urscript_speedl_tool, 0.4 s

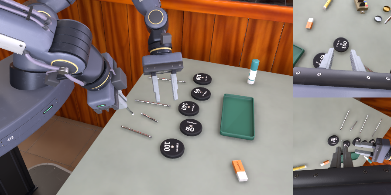R -67 410 520, 29 86 43, -8 -42 90, 5. L 46 496 647, 10 71 -70, -99 4 -11, 39. Camera 628, -1 61 79, 100 2 0

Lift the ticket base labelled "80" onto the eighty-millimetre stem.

speedl(in_tool([0.025, -0.050, -0.059, 0.25, 0.24, -0.58]), a=5) # right
rq_move(255) # right
speedl(in_tool([-0.048, -0.047, 0.028, 0.50, 0.07, -0.51]), a=5) # left
rq_move(54) # left
